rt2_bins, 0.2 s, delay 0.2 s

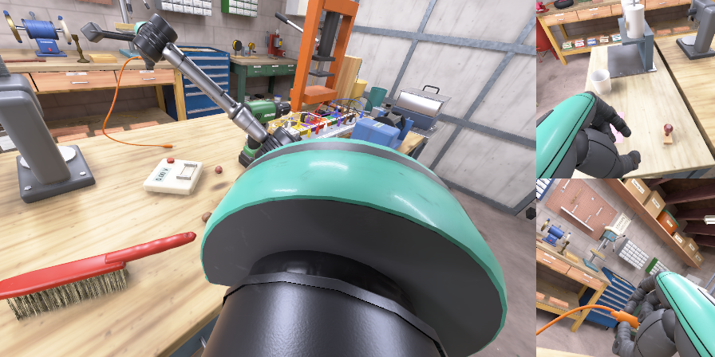R 570 -627 296, 49 -48 -73, 47 -56 68, 2, tips 18 34 106, 18 59 108, 6 44 66, -10 41 60, -22 41 54. L 426 297 280, -16 -45 -88, -95 31 1, 10, tips 15 -29 124, 15 -65 126, 7 -43 74, -10 -40 66, -22 -39 59. Base. Head -74 34. Camera 79 -85 415, 16 -79 -59, -95 -28 12

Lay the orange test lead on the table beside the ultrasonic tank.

0 120 122 166 113 118 132 255 128 128 128 128 128 128 128 128 128 128 128 128 128 128 128 128 128 128 128 128 128 227 128 128 128 128 128 128 128 128 128 128 128 128 128 128 128 128 128 128 128 128
